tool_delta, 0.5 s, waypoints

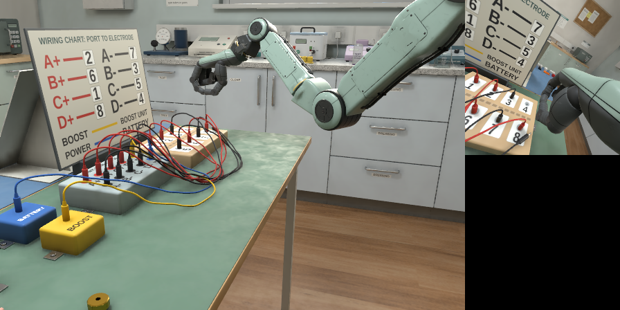R -87 210 1270, -26 97 -1, -88 -23 42, 0, tips 23 50 127, 27 63 130, 8 54 74, -14 52 65. Base. Camera 1084, 0 30 95, 100 -1 0

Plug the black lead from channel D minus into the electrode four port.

R496490504493479461512t498485502i498516501m500498515r500497513 B500500500
